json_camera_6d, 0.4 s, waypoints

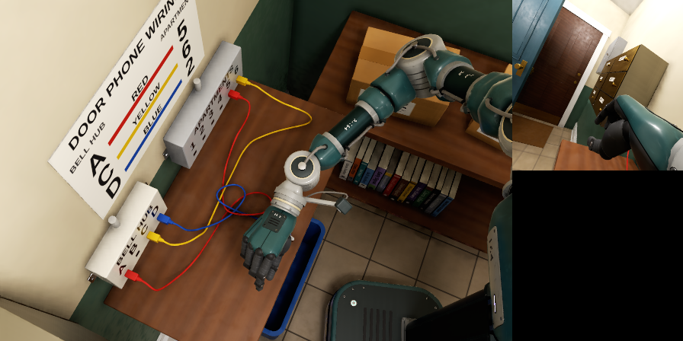R 18 211 941, -18 89 41, -49 28 -83, 14, tips 15 26 124, 15 68 125, 7 44 74, -9 41 66, -22 39 59. Base. Camera 1112, -1 -41 -91
{"arm": {"position": [0.018, 0.211, 0.941], "rotation": [0.854, 0.348, -0.386, -0.488, 0.281, -0.826], "gripper": 0.014, "thumb": [0.015, 0.026, 0.124], "index": [0.015, 0.068, 0.125], "middle": [0.007, 0.044, 0.074], "ring": [-0.009, 0.041, 0.066], "little": [-0.022, 0.039, 0.059]}, "base": [0.000, 0.000, 0.000]}

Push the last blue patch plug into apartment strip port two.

{"arm": {"position": [0.038, 0.167, 1.014], "rotation": [0.812, 0.127, -0.570, -0.523, 0.591, -0.614], "gripper": 0.014, "thumb": [0.015, 0.027, 0.124], "index": [0.015, 0.067, 0.125], "middle": [0.007, 0.044, 0.074], "ring": [-0.010, 0.040, 0.065], "little": [-0.021, 0.039, 0.059]}, "base": [0.000, 0.000, 0.000]}
